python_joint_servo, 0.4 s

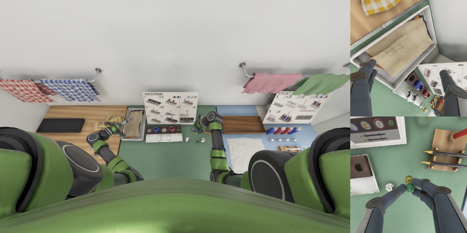R joints 3 -7 100 40 -95 89, 413 -171 95, 0 -1 -100, 1 -100 1, 9, tips 0 -12 145, 12 14 146, -12 13 147. L joints 51 -7 93 74 -87 83, 435 369 127, 47 -31 -83, 64 -53 56, 126, tips 0 75 145, 12 -74 147, -12 -74 147. Torso joints 773. Base. Head 0 63. Camera 96 1 959, 46 0 -89, 0 -100 0
right.servo_j([0.059, -0.129, 1.752, 0.690, -1.654, 1.554])
right.gripper.move(0.009)
right.move_thumb(0.000, -0.012, 0.145)
right.move_index(0.012, 0.014, 0.146)
right.move_middle(-0.012, 0.013, 0.147)
left.servo_j([0.895, -0.128, 1.617, 1.297, -1.522, 1.451])
left.gripper.move(0.126)
left.move_thumb(0.000, 0.075, 0.145)
left.move_index(0.012, -0.074, 0.147)
left.move_middle(-0.012, -0.074, 0.147)
torso.move(0.773)
base.move(0.000, 0.000, 0.000)
head.move(0.002, 1.093)

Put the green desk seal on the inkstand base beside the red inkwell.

right.servo_j([-0.194, -0.047, 1.668, 0.685, -1.489, 1.746])
right.gripper.move(0.000)
right.move_thumb(0.000, -0.008, 0.144)
right.move_index(0.012, 0.011, 0.145)
right.move_middle(-0.012, 0.009, 0.146)
left.move_index(0.012, -0.073, 0.146)
